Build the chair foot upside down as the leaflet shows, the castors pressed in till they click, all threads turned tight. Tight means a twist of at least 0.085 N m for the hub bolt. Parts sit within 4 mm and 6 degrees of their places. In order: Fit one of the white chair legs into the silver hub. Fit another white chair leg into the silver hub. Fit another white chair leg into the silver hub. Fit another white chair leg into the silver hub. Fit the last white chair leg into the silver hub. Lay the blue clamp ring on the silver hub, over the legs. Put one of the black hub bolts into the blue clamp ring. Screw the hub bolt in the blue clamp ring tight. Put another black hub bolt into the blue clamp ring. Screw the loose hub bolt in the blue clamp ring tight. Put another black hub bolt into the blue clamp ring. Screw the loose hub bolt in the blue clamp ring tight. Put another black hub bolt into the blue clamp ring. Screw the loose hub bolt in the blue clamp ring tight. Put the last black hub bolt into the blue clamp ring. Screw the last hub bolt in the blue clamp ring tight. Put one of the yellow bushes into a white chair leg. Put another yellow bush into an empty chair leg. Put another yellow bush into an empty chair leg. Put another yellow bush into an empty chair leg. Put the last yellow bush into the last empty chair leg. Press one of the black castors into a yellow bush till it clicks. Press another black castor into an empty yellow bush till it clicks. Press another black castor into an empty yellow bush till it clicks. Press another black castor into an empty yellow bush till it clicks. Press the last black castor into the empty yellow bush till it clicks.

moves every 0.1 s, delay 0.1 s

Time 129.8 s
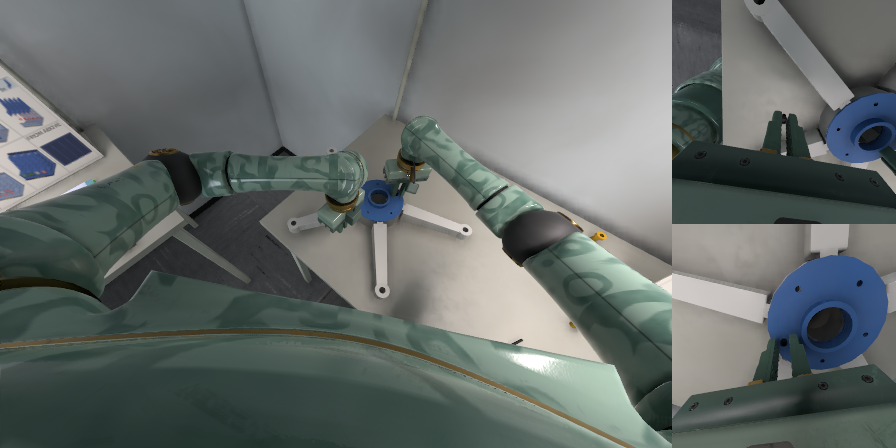C562 R546638350500600500405501469016e578576285 L502633317500600500565500576008e431573310

R500500499500486500500
hold
R500499500
R500499500500497500500
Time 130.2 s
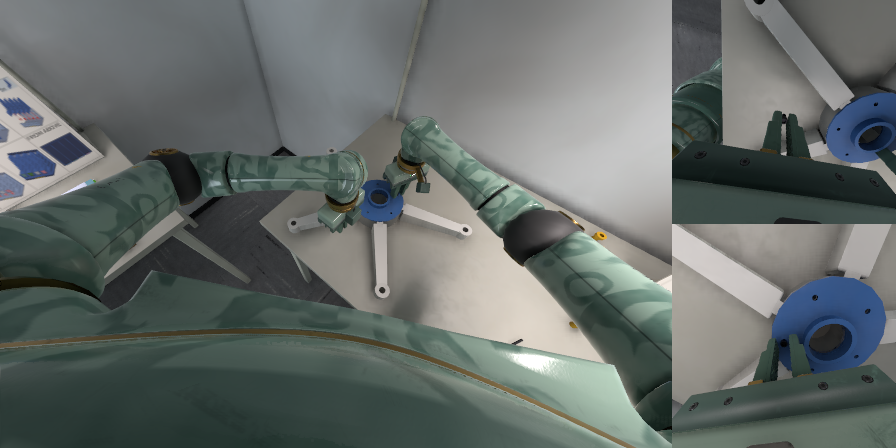C562 R546639350500600500410501457016e578576285 L502633317500600500565500576008e431573310

R500499500500478500500
R500500500500460500500
R500500500500468500500
R500500499500487500500
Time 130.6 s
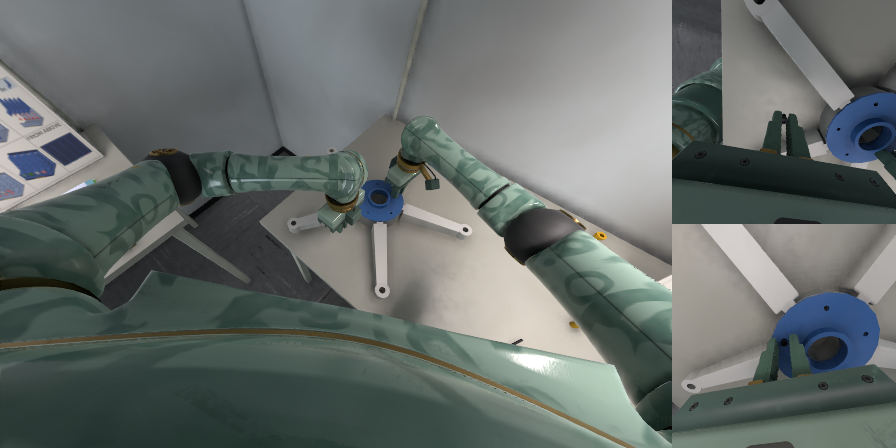C562 R546639350500600501431501428016e579576285 L502633317500600500565500576008e431573310

hold
hold
R500499500500501500484
hold
